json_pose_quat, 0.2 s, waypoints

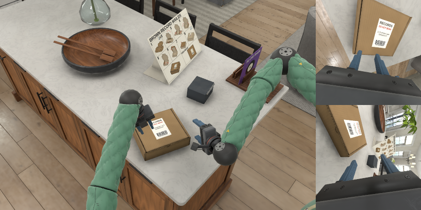R 647 56 1112, 90 -18 -40, 40 -8 91, 70. L 793 216 1084, -5 -27 -96, -20 -94 28, 38. Base. Camera 141 614 2049, 56 -39 -73, -58 -82 0
{"right": {"position": [0.647, 0.056, 1.112], "rotation": [0.422, 0.649, 0.530, 0.345], "gripper": 0.070}, "left": {"position": [0.793, 0.216, 1.084], "rotation": [0.139, 0.985, -0.104, -0.012], "gripper": 0.038}, "base": [0.000, 0.000, 0.000]}

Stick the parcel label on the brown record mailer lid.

{"right": {"position": [0.641, 0.029, 1.127], "rotation": [0.425, 0.651, 0.530, 0.340]}, "left": {"position": [0.797, 0.256, 1.114], "rotation": [0.137, 0.985, -0.107, -0.015], "gripper": 0.069}}
